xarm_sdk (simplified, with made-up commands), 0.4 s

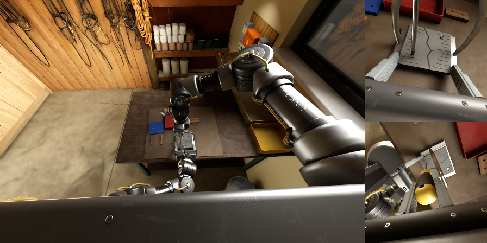R 472 -7 209, 0 0 -100, 98 -22 0, 32. L 458 -33 34, 82 1 -57, 1 -100 0, 101. Base. Head -2 55. Camera 122 -3 817, 57 -2 -82, -4 -100 0
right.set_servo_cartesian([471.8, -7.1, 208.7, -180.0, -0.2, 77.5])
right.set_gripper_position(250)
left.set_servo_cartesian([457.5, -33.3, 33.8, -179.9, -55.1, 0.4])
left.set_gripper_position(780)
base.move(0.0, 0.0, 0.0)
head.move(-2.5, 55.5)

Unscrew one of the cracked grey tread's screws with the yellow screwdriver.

right.set_servo_cartesian([471.4, -4.6, 208.3, -179.9, -0.2, 23.5])
right.set_gripper_position(3)
left.set_servo_cartesian([457.7, -33.9, 33.9, -179.9, -55.2, 0.3])
left.set_gripper_position(705)
